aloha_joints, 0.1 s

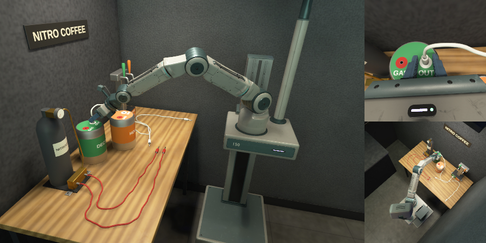R joints 58 55 -23 72 7 8 17, 283 -768 215, 5 -76 -65, -100 -6 0, 30. Torso joints 559. Base. Camera 1192 -129 738, -87 -19 -45, -23 97 4
[1.012, 0.957, -0.393, 1.258, 0.115, 0.134, 0.298, 0.28, 0.559, 0.000, 0.000, 0.000]

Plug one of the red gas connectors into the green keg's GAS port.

[0.993, 0.923, -0.402, 1.317, 0.114, 0.113, 0.299, 0.28, 0.559, 0.000, 0.000, 0.000]
